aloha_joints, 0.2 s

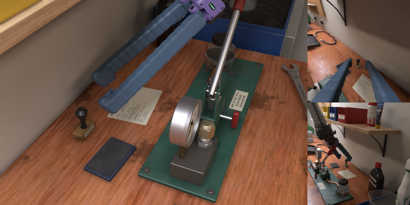R joints 106 43 113 102 40 31, 54 -852 116, 49 -59 -64, -77 -64 0, 75. Torso joints 258. Camera 591 -503 587, -71 -31 -63, -40 92 0
[1.852, 0.759, 1.973, 1.779, 0.705, 0.538, 0.40, 0.258]

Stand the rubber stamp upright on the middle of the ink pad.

[1.827, 0.791, 1.949, 1.815, 0.697, 0.522, 0.40, 0.258]
